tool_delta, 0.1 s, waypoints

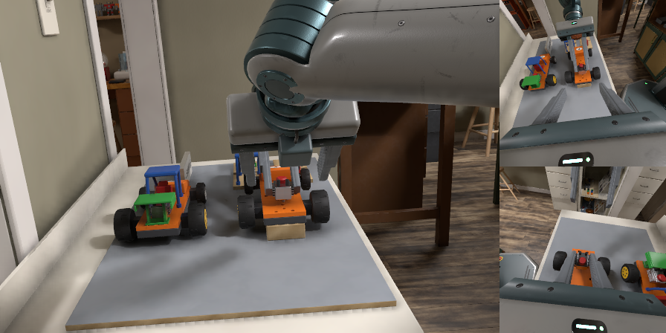R 34 257 738, 3 66 -75, -100 1 -2, 33. L 35 191 600, -1 64 77, 100 0 1, 82. Camera 343, -2 29 96, 100 7 0

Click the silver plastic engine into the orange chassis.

R498500501500501499490 L500500500500500500500
